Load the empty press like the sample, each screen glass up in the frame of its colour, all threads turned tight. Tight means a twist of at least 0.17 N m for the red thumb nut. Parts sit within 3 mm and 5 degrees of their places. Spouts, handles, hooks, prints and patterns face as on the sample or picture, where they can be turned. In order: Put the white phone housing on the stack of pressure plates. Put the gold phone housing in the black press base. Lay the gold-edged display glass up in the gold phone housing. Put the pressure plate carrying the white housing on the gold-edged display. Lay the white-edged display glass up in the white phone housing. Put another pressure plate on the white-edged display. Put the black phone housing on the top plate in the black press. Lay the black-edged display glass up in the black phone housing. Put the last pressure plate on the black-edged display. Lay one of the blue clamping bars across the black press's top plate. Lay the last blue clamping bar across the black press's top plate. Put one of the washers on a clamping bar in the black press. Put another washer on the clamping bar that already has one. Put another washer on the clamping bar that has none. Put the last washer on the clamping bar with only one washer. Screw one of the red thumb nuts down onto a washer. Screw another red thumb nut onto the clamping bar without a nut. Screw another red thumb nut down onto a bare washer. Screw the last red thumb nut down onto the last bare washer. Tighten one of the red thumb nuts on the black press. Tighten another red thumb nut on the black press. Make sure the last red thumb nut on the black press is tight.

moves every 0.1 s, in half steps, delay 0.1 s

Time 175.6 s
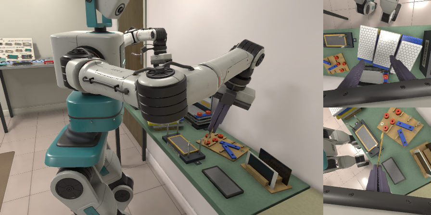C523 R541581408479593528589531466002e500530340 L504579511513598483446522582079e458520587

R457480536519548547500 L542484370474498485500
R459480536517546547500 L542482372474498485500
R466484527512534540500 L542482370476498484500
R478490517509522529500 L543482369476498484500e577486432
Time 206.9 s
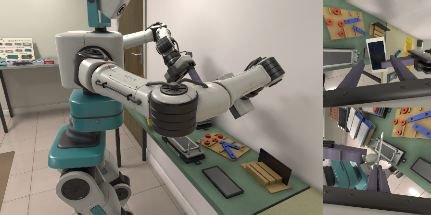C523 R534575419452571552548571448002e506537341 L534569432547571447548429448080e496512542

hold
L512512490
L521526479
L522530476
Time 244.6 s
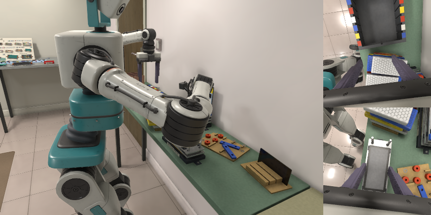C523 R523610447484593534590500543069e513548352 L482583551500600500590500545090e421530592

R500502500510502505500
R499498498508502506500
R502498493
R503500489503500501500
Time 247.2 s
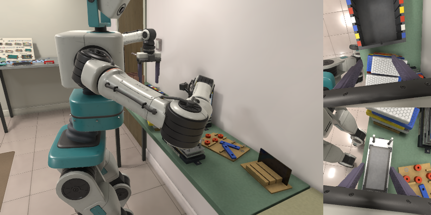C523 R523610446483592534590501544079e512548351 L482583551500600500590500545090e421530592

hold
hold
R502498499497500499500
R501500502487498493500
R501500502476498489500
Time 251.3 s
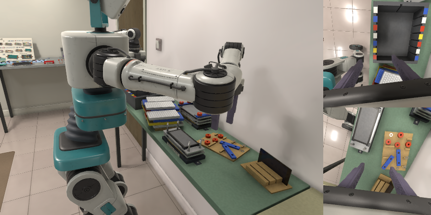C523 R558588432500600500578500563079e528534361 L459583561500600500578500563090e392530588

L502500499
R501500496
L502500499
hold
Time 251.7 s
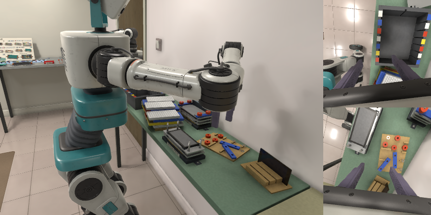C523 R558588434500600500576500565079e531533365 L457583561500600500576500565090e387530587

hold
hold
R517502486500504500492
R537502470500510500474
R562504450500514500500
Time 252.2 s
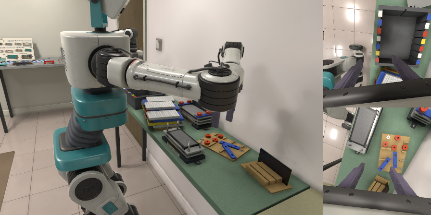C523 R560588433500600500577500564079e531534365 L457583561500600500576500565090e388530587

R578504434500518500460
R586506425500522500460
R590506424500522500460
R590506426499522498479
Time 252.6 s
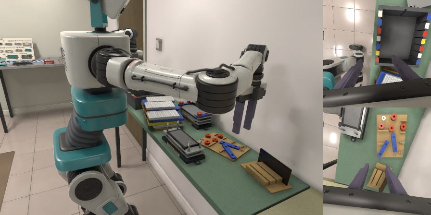C523 R575589420500600500585500553040e529534362 L457583561500600500576500565090e388530587

R589506429499522498478
R585506430497522499500
R578512434497520499500
R555524456499512498500
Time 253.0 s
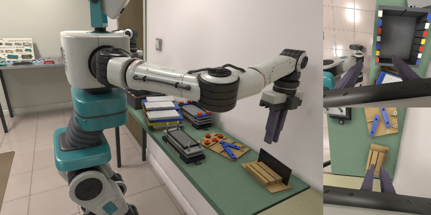C523 R595590405499600501592501538017e532534366 L457583561500600500576500565090e388530587

R530534476499506496500
R512524492
R504508499
hold
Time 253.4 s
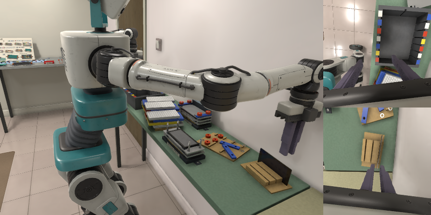C523 R603596398500600500595500532017e533535369 L457583561500600500576500565090e388530587

hold
R501508502
R501520502
R501536502
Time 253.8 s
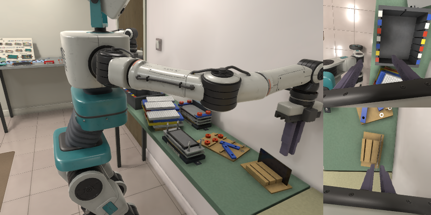C523 R603596398500600500595500532017e533535369 L457583561500600500576500565090e388530587

R501548502
R500552500
R500548500
R500538500
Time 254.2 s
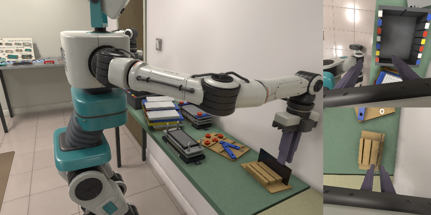C523 R603606398500600500595500532017e533539369 L457583561500600500576500565090e388530587

R500526500
R500514500
hold
hold
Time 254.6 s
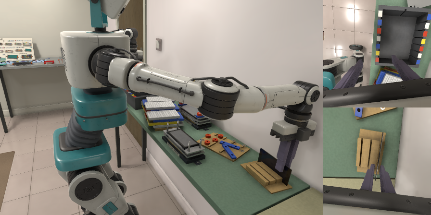C523 R603612398500600500595500532017e533541370 L457583561500600500576500565090e388530587

R500500500500500500483
hold
hold
hold
hold
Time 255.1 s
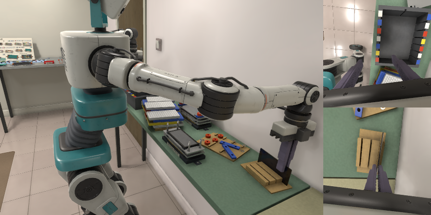C523 R603612398500600500595500532002e533541370 L457583561500600500576500565090e388530587

hold
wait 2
R500480500 L516498478497510497500
R500456500 L538494453493520492497
R502430499 L559492427490532486500
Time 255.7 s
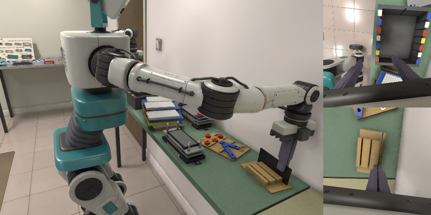C523 R603610399500600500595500532002e533540370 L458583560501600499578500563090e389530587

R500412500 L574490408486540483500
R497404503501502502500 L581488397486544481500
R488410508502508506500 L583486395487546479500
R456436533508522512500e498476494 L583486395489546476500e594500498
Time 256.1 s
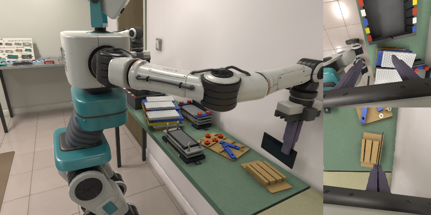C523 R603593399500600500595500532002e534534369 L473581541510599489592495539090e406531590

R422462560517540520500e491492478 L583486395488544474500e590500493
R402478576521550527500e482504470 L583486395489542472496e590504485
R392486584523554535500 L583486397491542471495e589508477
R387486587521556540500 L583484397493542471500
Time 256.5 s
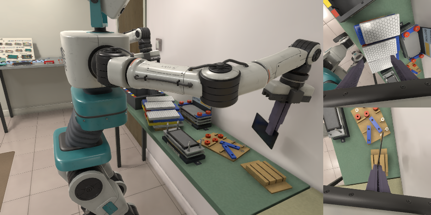C523 R588582410489599512599510507002e532532366 L491578518522595477598480508083e427531588

R387486587519556540500 L583484397495542470500
R387486587515554543500 L583484397496540468500
R387484587515552548500 L583484397496540466500
R389482587511550551500 L586484398498538465500e572512455
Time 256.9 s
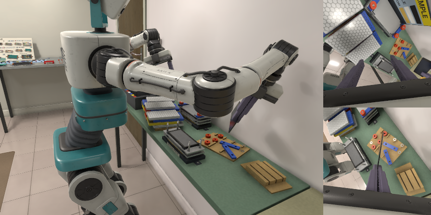C523 R564579428471590532587539471002e527535359 L509574496532588465589459478082e448534581

R392482584509546550500 L584484399499538463500e570510447
R410486569507538542500e483500478 L584484399499536463500e563510445
R436490551504528532500e487498485 L581484404499534463500
R466494527504516520500 L568486421501526468500
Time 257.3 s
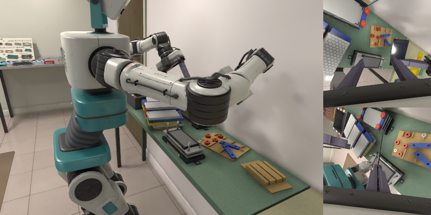C523 R542576444456575549556566449002e523536354 L527571473541578453566439456082e464536569

L547492444501518477500
L527496473500510485500
R501500502
hold
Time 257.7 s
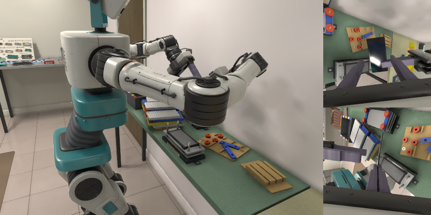C523 R537575448453570553546571447002e522537353 L537569460546571447547430447082e471537561

L501498502
hold
hold
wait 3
L509514489
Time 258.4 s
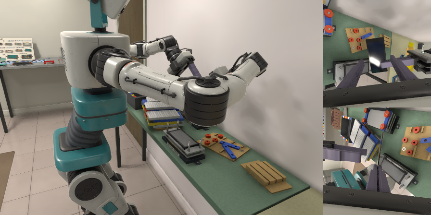C523 R537575448453571553547571447002e523537353 L538569461547571447547429447082e471538561

L518526478
L520530475502500499500
L517526480
L514522483
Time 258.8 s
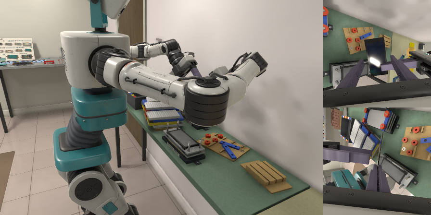C523 R537575448453571553547571447002e523537353 L541573457547571447546429446082e474540557

L511518488
L506510494
hold
L500500500
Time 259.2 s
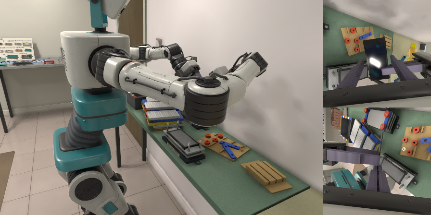C523 R537575448453571553547571447002e522537353 L543577454547571447546430446082e475541555

L500500500500500500479
hold
hold
hold
L500500500
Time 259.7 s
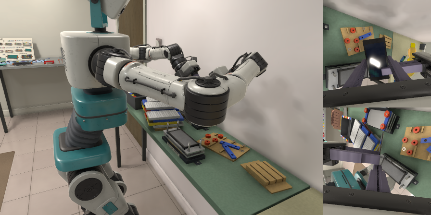C523 R537575448453570553547571447002e523537353 L543577454547571447546429446064e475542555

hold
hold
hold
R500500500500500500518
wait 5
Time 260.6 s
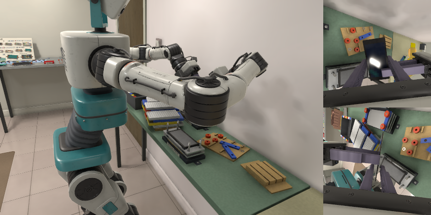C523 R537575448453570553547571447020e522537353 L543577454547571447546429446064e475541555

R505494494
R510482486
R521468475
R531454465
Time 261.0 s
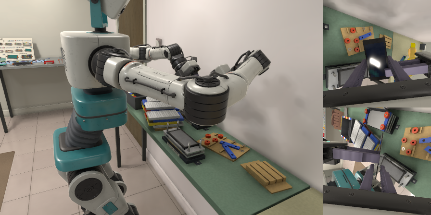C523 R539572446453571553547571447020e522536353 L543577454547571447546430446064e475541555

R520470448488500489500 L491504511506500506500
R492508427468500472500 L473514529518500517500
R466542410450498459500 L456522549531500526500
R455560401441498451500 L441530566542500535500
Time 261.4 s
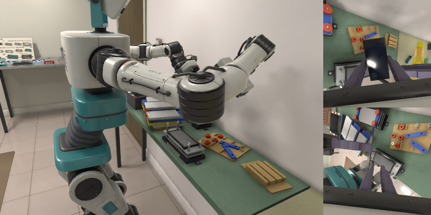C523 R541570433464584542555555437020e519533350 L539579458541579454552439441064e476539555

R455560403441500451500 L432532578546500542500
R461552414449500457500 L429530581549500544500
R471534440465500469500 L435526574546500540500
R487514473483500486500 L445520561538500534500e514472471
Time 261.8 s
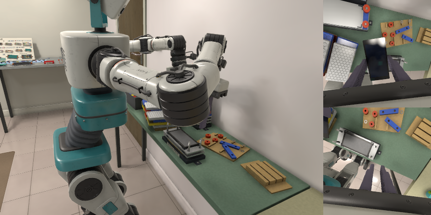C523 R532582413497600504566505425020e510531342 L525585475514598485565479426064e478529551

R498504494 L462512541526500523500e510482478
L485506519e503490491
L495502504
hold
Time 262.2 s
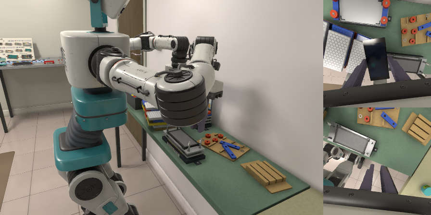C523 R531583411500600500566500425020e509531341 L518588482500600500566500425064e480525547

hold
B500500496
B500500484
B500500467
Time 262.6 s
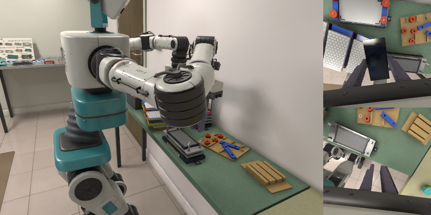C523 R531583410500600500565500424020e508531341 L518588481500600500565500424064e481525547

R499500498 L501500497 B500500451
R499500496 B500500440
B500500434
L499500498 B500500433
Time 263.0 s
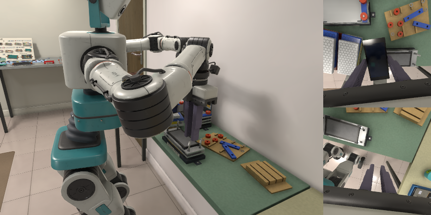C523 R523583394500600500553500415020e492531330 L522588466500600500553500415064e493525538

B500500438
B500500448
L501500502 B500500462
B500500478
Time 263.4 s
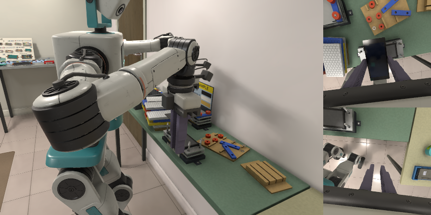C523 R511583378500600500537500407020e468531320 L523588449500600500537500407064e507525524

R501500502
R501500504 L501500504500500500500
hold
hold
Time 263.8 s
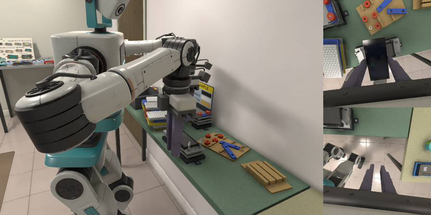C523 R509583377500600500535500406020e463531319 L523588447500600500535500406064e510525521

hold
L500500500500512500500
L499502498498528501500
L501504497497544499500
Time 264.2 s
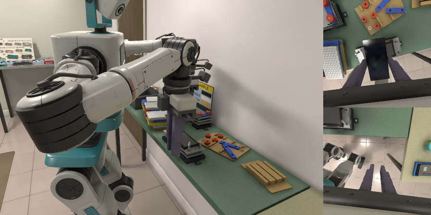C523 R509583377500600500535500406020e464531319 L523588447500600500529500404064e510525521

L501504497497556499500
L501504496496562499500
L501504496496564499500
L501502496497564499500
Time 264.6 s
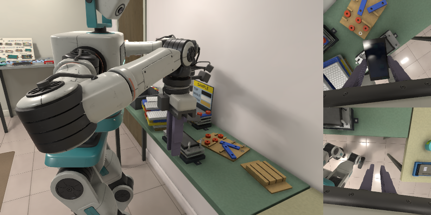C523 R509583377500600500535500406020e464531319 L523589447500600497487497401064e510527522

L501502496497564499500e499500504
L501504496495564497500
L501504497495562497500
L499504498497562497500
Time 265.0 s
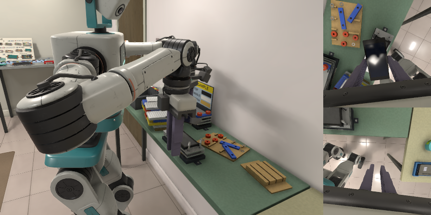C523 R509583377500600500535500406020e464531319 L523589446500600495442495418064e510528523

L501506496497562497500
L501518496497554497500
L501532497497540497500
L500554500497524499500
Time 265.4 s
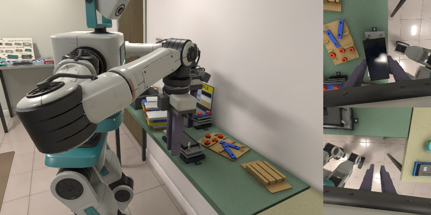C523 R509583377500600500535500406020e464531319 L523592445499600493414496450064e510531523

L500568500499510498500e499532503
L498562501e499522503
L497544499500500500500
L500522500
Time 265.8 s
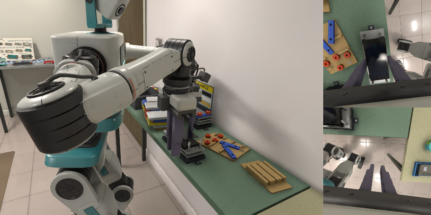C523 R509583377500600500535500406020e464531319 L523605445500600492410496456064e510537524

hold
hold
hold
L500504500
L502510499
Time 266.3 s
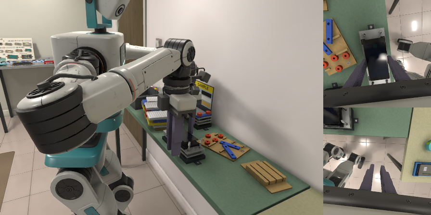C523 R509583377500600500535500406020e464531319 L523607445499600492410496456064e510538524

L502512499498500501500
L501512497
L503508501
L503504503501500497500
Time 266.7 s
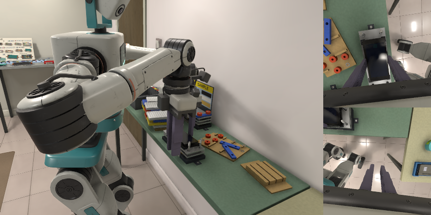C523 R509583377500600500535500406020e464531319 L523609445499600491410495456064e510540524

L502504506503500495500
L497504505505500494500
L497504503505500496500
L500502500504500499503
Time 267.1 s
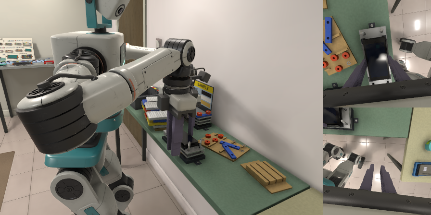C523 R509583377500600500535500406020e464531319 L523610446502600495410500456064e510539524

L500502500503500501500
hold
hold
hold
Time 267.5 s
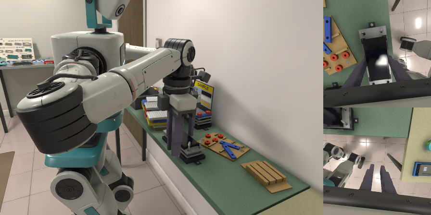C523 R509583377500600500535500406020e464531319 L523610446502600496410500456067e510539522

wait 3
L499494498505500503500
L499490498508500504478
L500490500505500503500
hold
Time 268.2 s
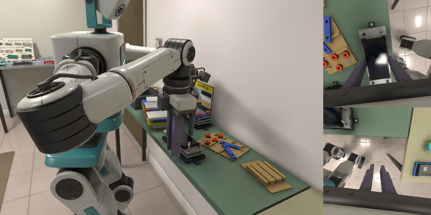C523 R509583377500600500535500406020e464531319 L523609446500600499410500456067e510538520

hold
L500502500
L500506500
L500510500
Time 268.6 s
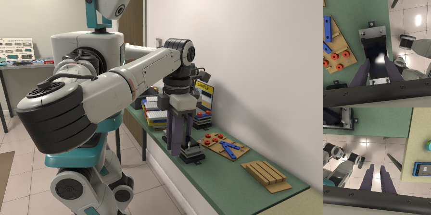C523 R509583377500600500535500406020e464531319 L523609446500600500410500456045e510538520

L500508500
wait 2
L500502500
L503502501
hold
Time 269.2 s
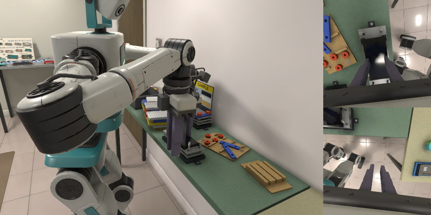C523 R509583377500600500535500406020e464531319 L523610446500600500410500456045e510538520

L504502501
hold
hold
L501496502
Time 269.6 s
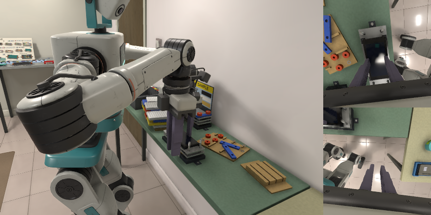C523 R509583377500600500535500406020e464531319 L524610446500600500410500456045e510538520

L501492502500500500531
L500492500
hold
hold
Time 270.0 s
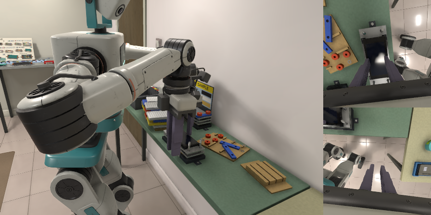C523 R509583377500600500535500406020e464531319 L524609446500600500410500456045e510538520

hold
hold
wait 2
L500480500
L500456500
